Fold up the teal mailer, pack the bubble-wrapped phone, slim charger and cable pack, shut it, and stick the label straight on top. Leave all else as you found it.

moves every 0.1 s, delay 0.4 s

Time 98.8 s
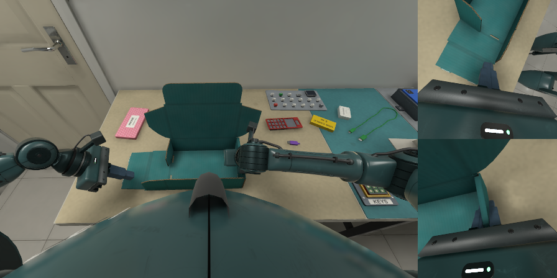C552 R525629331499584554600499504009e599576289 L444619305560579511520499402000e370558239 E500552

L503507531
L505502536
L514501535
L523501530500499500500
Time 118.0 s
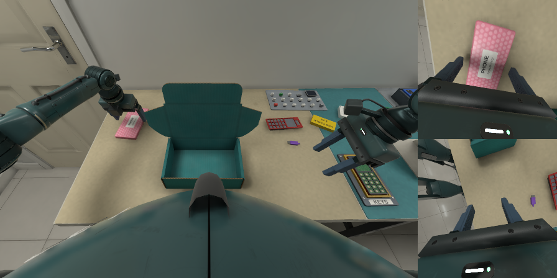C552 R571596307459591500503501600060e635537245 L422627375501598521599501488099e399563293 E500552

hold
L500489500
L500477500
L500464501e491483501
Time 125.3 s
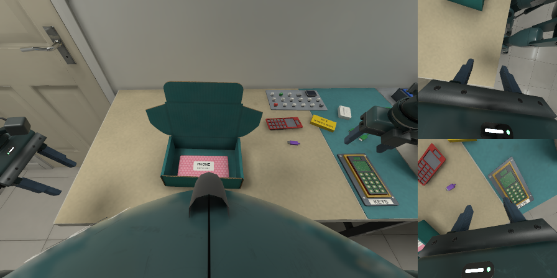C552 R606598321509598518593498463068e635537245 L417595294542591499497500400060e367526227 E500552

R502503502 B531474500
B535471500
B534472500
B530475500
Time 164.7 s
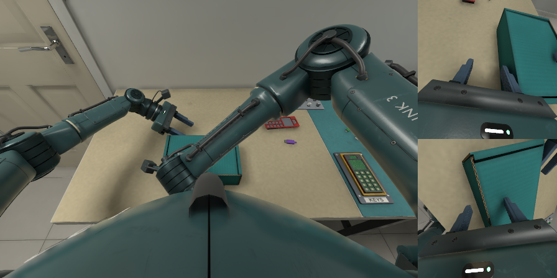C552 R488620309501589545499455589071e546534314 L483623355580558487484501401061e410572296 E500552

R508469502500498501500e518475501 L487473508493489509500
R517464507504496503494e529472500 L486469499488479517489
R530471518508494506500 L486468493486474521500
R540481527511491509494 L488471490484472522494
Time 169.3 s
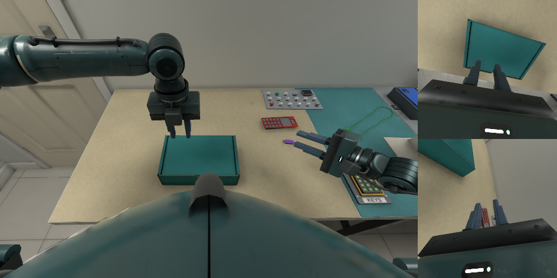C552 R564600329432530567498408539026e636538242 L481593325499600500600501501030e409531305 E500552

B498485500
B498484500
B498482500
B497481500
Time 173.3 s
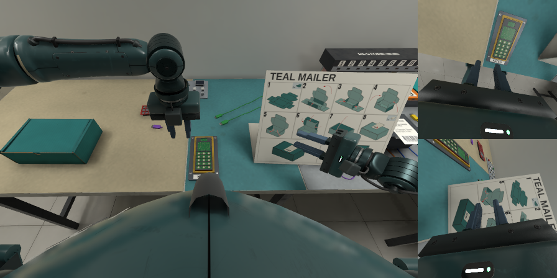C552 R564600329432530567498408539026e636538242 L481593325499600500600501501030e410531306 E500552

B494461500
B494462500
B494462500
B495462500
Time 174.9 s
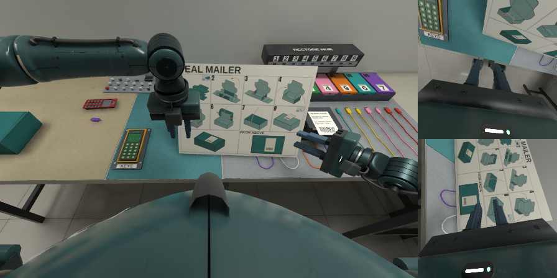C552 R564600329432530567498408539026e636538242 L481593325499600500600501501030e409531305 E500552

B496474500
B496476500
B497477500
B497478500
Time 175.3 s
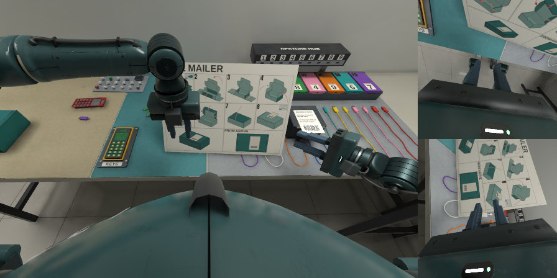C552 R564600329432530567498408539026e636538242 L481593325499600500600501501030e409531305 E500552

B497479500
B497481500
B497482500
B498483500
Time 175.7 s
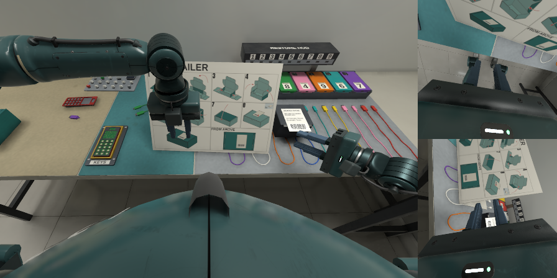C552 R564600329432530567498408539026e636538242 L481593325499600501600501501030e409531306 E500552

B498485500
B498486500
B498487500
B498489500
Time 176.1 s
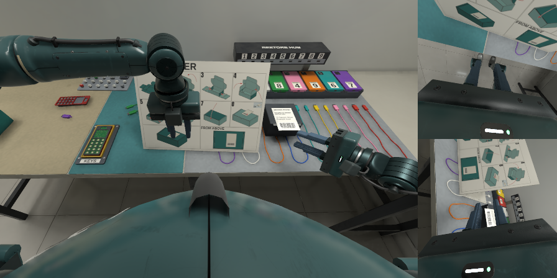C552 R564600329432530567498408539026e636538242 L481593325499600500600501501030e409531305 E500552

B498491500
B499492500
B499493500
B499495500
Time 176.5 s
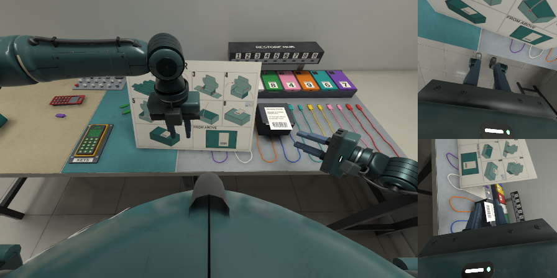C552 R564600329432530567498408539026e636538242 L481593325499600501600501501030e409531306 E500552

B500497500
B500498500
hold
hold
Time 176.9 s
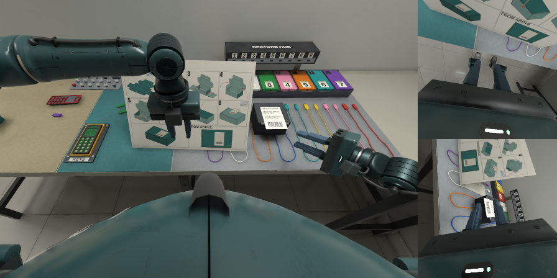C552 R564600329432530567498408539026e636538242 L481593325499600500600501501030e409531305 E500552

hold
hold
hold
R501502507
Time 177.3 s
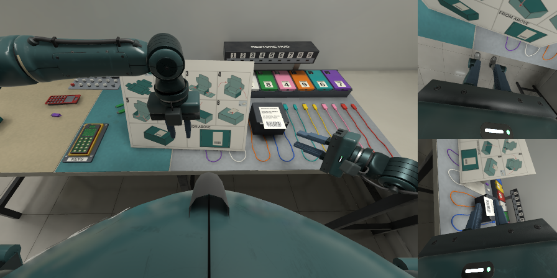C552 R564600329432530567498408539026e636538242 L481593325499600500600501501030e409531305 E500552

R502505516
R503509525500499500500
R504510529500499500503
R503509526
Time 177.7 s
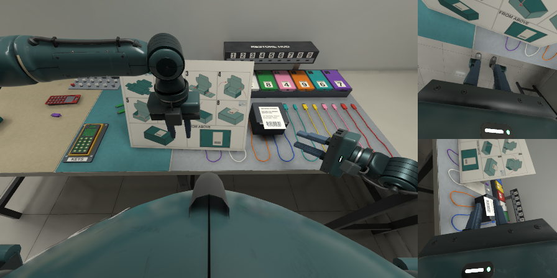C552 R564600329432530567498408539026e636538242 L481593325499600501600501501030e409531306 E500552

R502506519
R502503510500500500500
hold
hold
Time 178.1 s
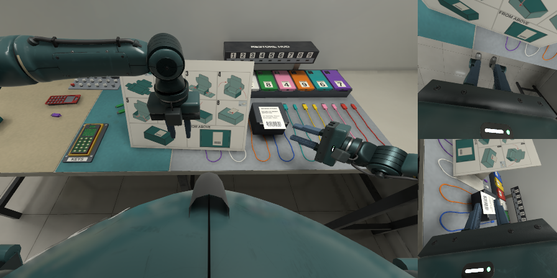C552 R565604340431530566498408539029e634540252 L481593325499600500600501501030e409531305 E500552

hold
hold
R495513509
R489524518500500500497
R486522520
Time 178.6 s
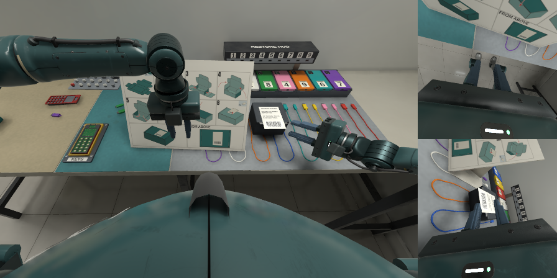C552 R566605344431530566498408539029e633540257 L481593325499600501600501501030e409531306 E500552

R486512516
R491505508
hold
hold
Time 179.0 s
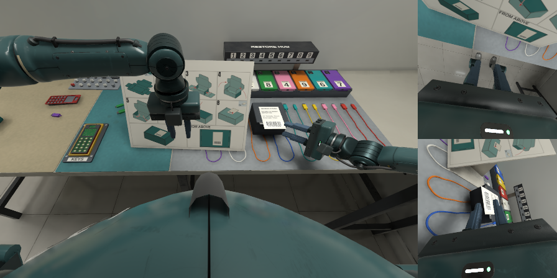C552 R562611348431530566498408539026e631543263 L481593325499600500600501501030e409531305 E500552

R500500500500500500474
hold
hold
hold
hold
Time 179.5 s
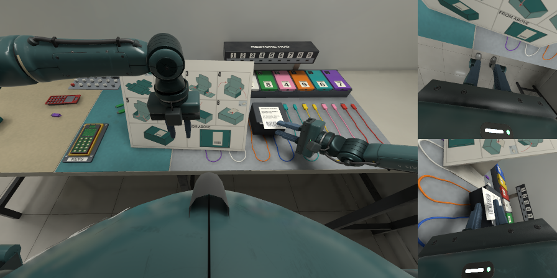C552 R559614352431530566498408539026e628546269 L481593325499600501600501501030e409531305 E500552

hold
hold
R501506499
hold
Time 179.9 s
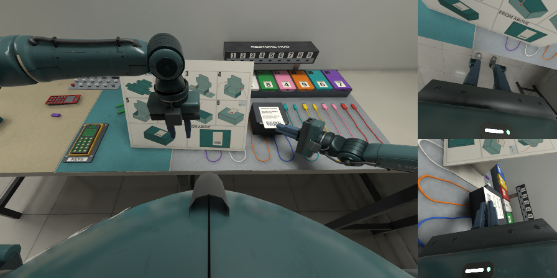C552 R559613352431530566498408539003e628546269 L481593325499600501600501501030e409531306 E500552

R501505499
hold
hold
R500499497
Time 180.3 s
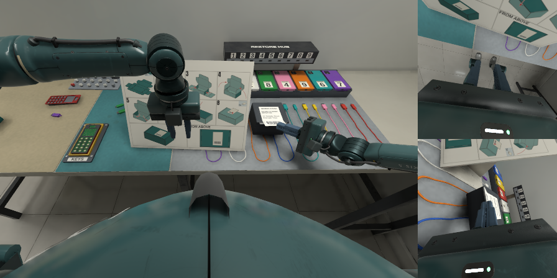C552 R559612352431528567498407537000e628546269 L481593325499600501600501501030e409531306 E500552

R501493495
R501482491
R500473487
R497471479
R494474470501500500500
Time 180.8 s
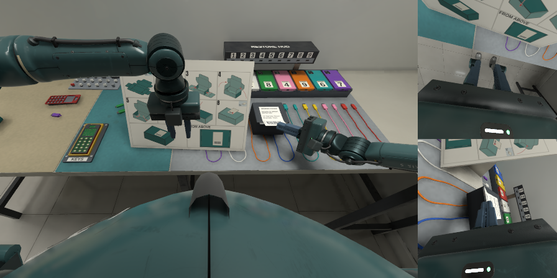C552 R559611351431529566498408538000e628546268 L481593325499600500600501501030e409531305 E500552

R488481460504500500500
R480489454506500500500
R471494457507500501500
R464497464507500500500
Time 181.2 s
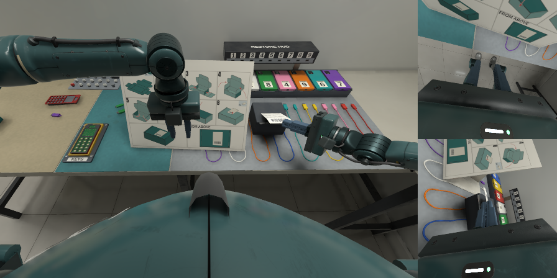C552 R559600344432530567497408539000e632541259 L481593325499600500600501501030e409531305 E500552

R456498471507500500500
R449499475507500500500e491517536
R446500477507500499500
R446500479507501499500
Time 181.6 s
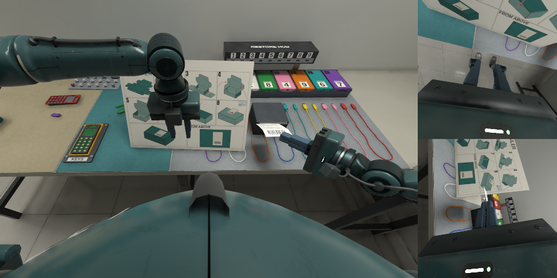C552 R549595325432523569499405531000e635541247 L481593325499600500600501501030e409531306 E500552

R454501481505501500500
R466500486504500500500
R482499492503500500500
R494500497
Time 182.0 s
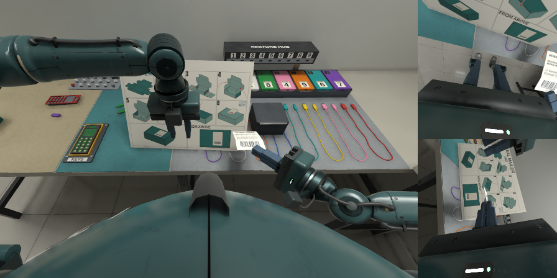C552 R527594314432516572499402521000e631548260 L481593325499600500600501501030e409531305 E500552

R499500500
hold
hold
hold
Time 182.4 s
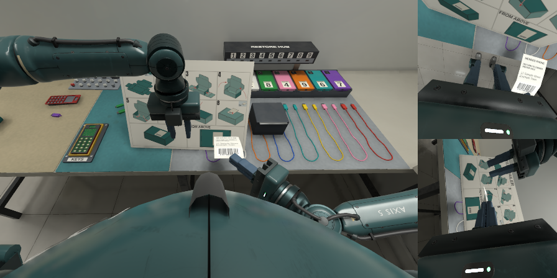C552 R514594309433512573499401516000e622560273 L481593325499600500600501501030e409531305 E500552

B500502500
B501504500
B501505500
B501506500
B501508500
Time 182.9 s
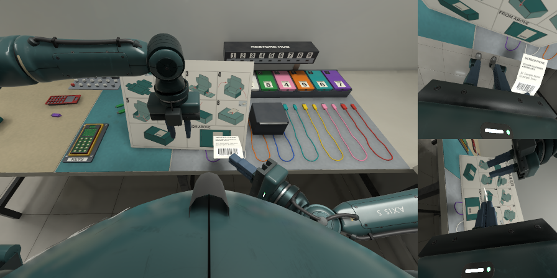C552 R514594309433512573499401516000e622561273 L481593325499600500600501501030e409531306 E500552

B502510500
B502511500
B502512500
B502514499
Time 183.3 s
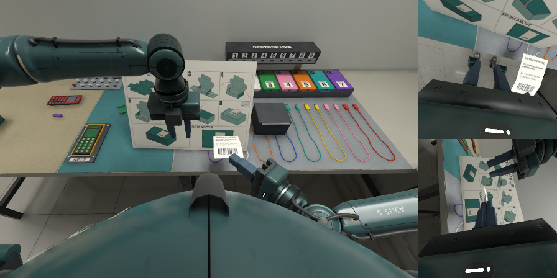C552 R514594309433512573499401516000e622560273 L481593325499600500600501501030e410531305 E500552

B502516499
B503517500
B503518500
B503519500
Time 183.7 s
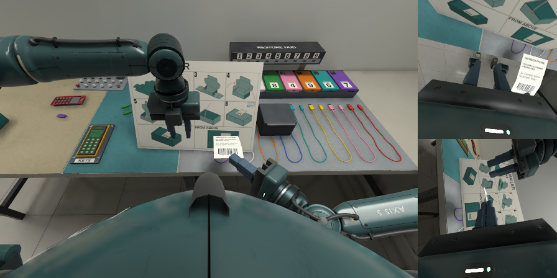C552 R514594309433512573499401516000e622560273 L481593325499600500600501501030e410531305 E500552

B503521500
B504522500
B504523499
B504524499
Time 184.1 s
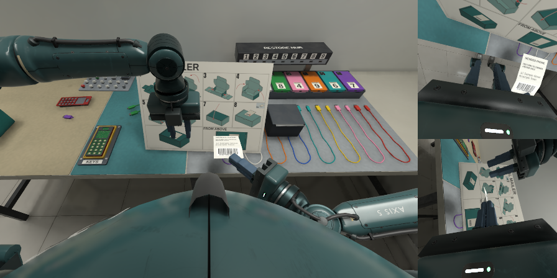C552 R514594309433512573499401516000e623560273 L481593325499600500600501501030e410531305 E500552

B504526499
B504527500
B504528500
B505529500
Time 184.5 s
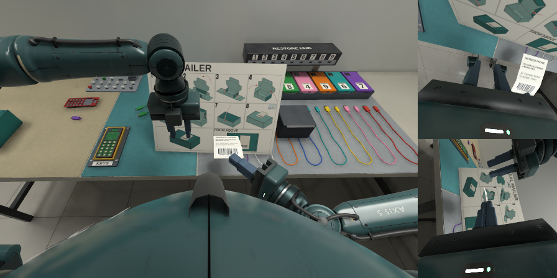C552 R514594309433512573499401516000e623560273 L481593325499600500600501501030e411531305 E500552

B505531499
B505531499
B505532499
B506533500
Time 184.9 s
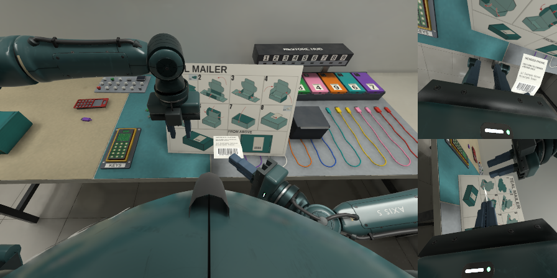C552 R514594309433512573499401516000e623561273 L481593325499600500600501501030e411531305 E500552

B506534500
B506535500
B505536499
B505536499
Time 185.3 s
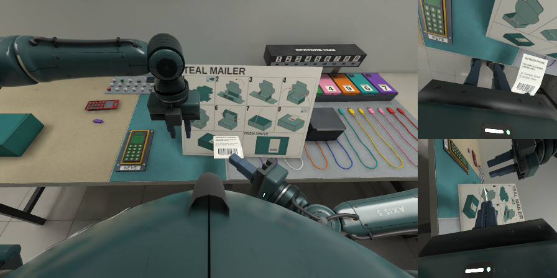C552 R514594309433512573499401516000e623561273 L481593325499600501600501501030e411531305 E500552

B506537499
B506537499
B506538500
B506539500
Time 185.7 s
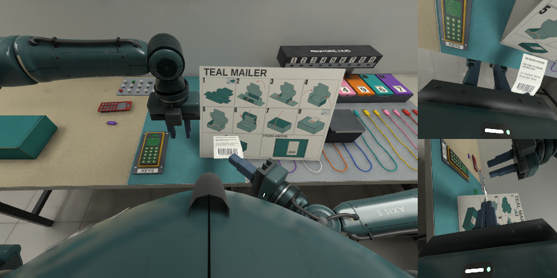C552 R514594309433512573499401516000e624560273 L481593325499600500600501501030e411531305 E500552

B507539499
B507539499
B507540499
B506540499
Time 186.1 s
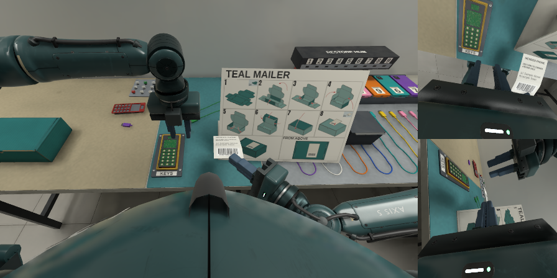C552 R514594309433512573499401516000e624561273 L481593325499600501600501501030e411531305 E500552

B506540500
B506541500
B507541499
B507541499
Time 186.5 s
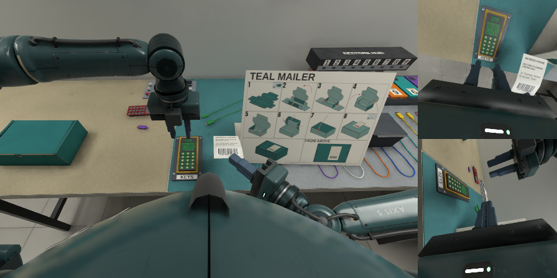C552 R514594309433512573499401516000e624560273 L481593325499600500600501501030e411531305 E500552

B507540499
B506540499
B506541500
B507541500
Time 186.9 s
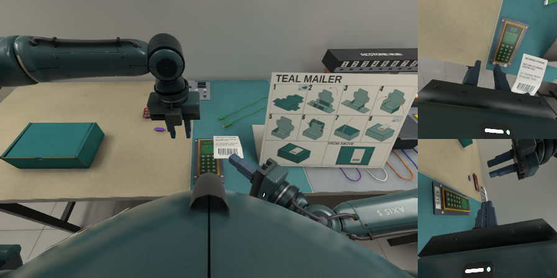C552 R514594309433512573499401516000e624561273 L481593325499600501600501501030e412531305 E500552

B507540499
B506539499
B506539499
B506539500
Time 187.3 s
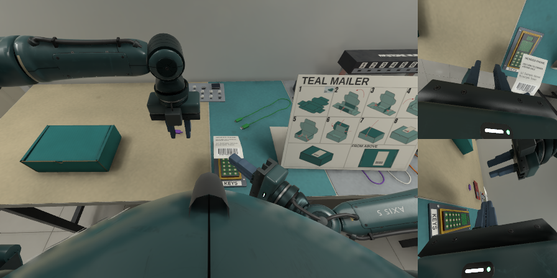C552 R514594309433512573499401516000e624561273 L481593325499600501600501501030e412531305 E500552

B506539500
B506538499
B507537499
B506537499
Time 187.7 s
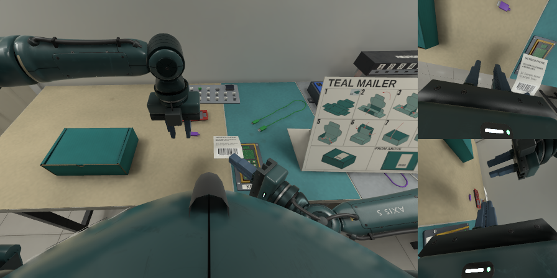C552 R514594309433512573499401516000e624561273 L481593325499600501600501501030e411531305 E500552

B506536500
B506536500
B506535499
B505534499
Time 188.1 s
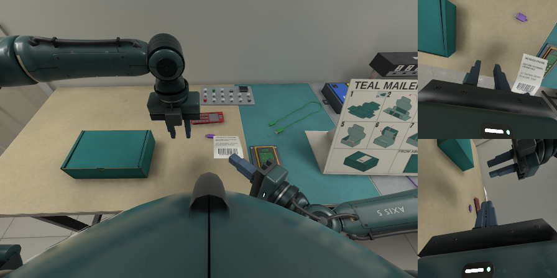C552 R514594309433512573499401516000e624561273 L481593325499600501600501501030e411531305 E500552

B505533499
B505532500
B505531500
B505530500
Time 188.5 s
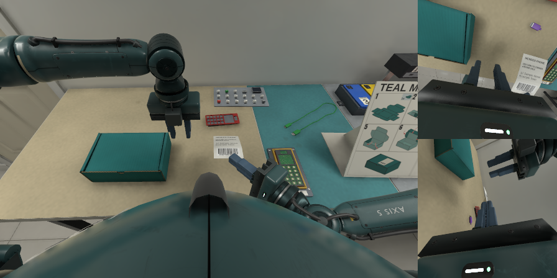C552 R514594309433512573499401516000e623560273 L481593325499600500600501501030e411531305 E500552

B505529499
B505528499
B504527499
B504525500
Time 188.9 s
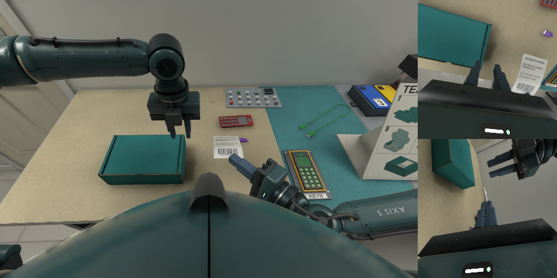C552 R514594309433512573499401516000e623560273 L481593325499600500600501501030e411531305 E500552

B504524500
B504523500
B503522499
B503521499
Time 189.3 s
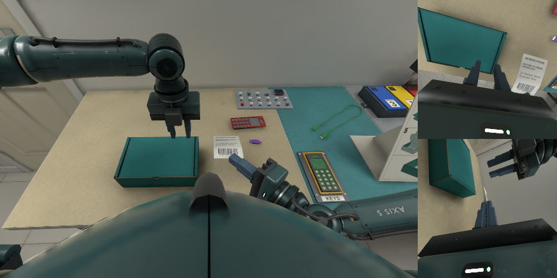C552 R514594309433512573499401516000e623560273 L481593325499600500600501501030e411531305 E500552

B503519500
B503518500
B503517500
B503515500
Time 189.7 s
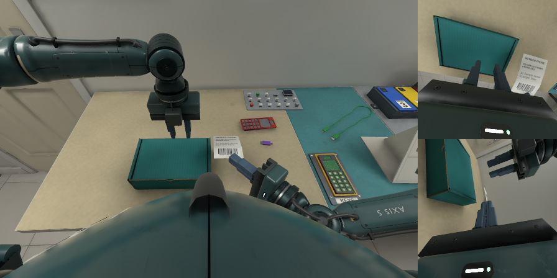C552 R514594309433512573499401516000e623560273 L481593325499600500600501501030e411531305 E500552

B502513500
B502512500
B502511500
B501509499
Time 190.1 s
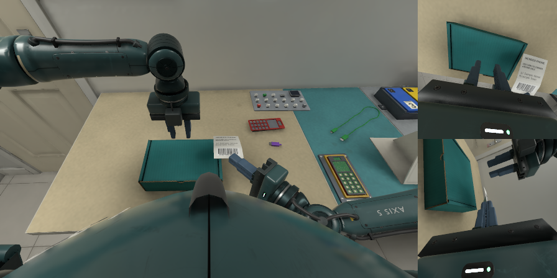C552 R514594309433512573499401516000e623561273 L481593325499600500600501501030e410531305 E500552

B501508499
B501506500
B501505500
B501503500
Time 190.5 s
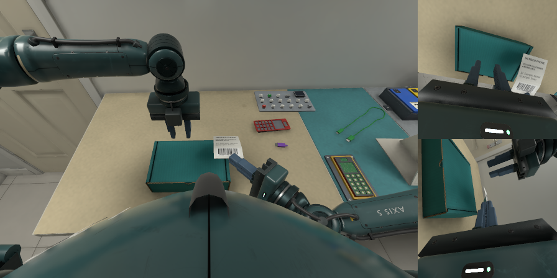C552 R514594309433512573499401516000e622560273 L481593325499600500600501501030e410531305 E500552

hold
hold
hold
R491503501 L508506506
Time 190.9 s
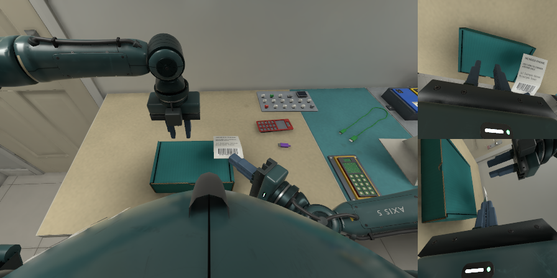C552 R514594309433512573499401516000e622560273 L481593325499600500600501501030e410531305 E500552

R481506502 L516512512500501500500
R471509503 L520515514
R464512504500501500500e464526527 L518514512
R460512504e459526526 L511508508
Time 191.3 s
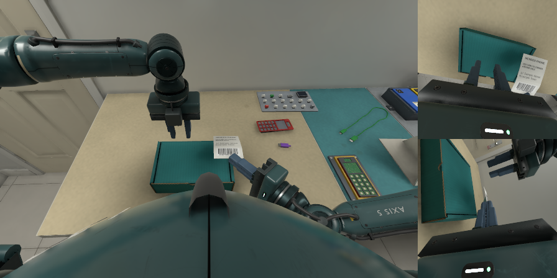C552 R514595309433512573499401516000e622561273 L481593326499600501600501501030e409531306 E500552

R461512504e460524520
R468510503e468519513
R478507502e477512508
R489504501
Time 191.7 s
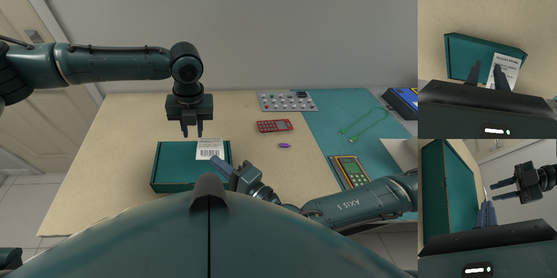C552 R500599310433512573499401515000e610570282 L489599331499600500600501500030e418535309 E500552

R497501500
hold
hold
R504498495 L500502500
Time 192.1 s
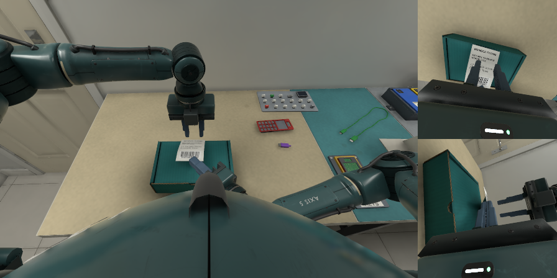C552 R488603311433512574499401515000e596578289 L489599331499600501600501500030e419535309 E500552

R508496490500498500500 L500503500
R509497490 L500503500
R507500493500498500500 L500504501
R503506496 L500510500
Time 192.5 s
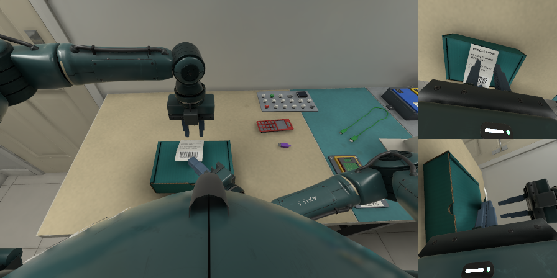C552 R488603311433512573499401515000e595578289 L489599331499600501600501500030e419535309 E500552

R501510499 L500517499
R500511499499500500500 L500520499
R499511499498500500500 L500521499
R499510498497500500500 L500519499
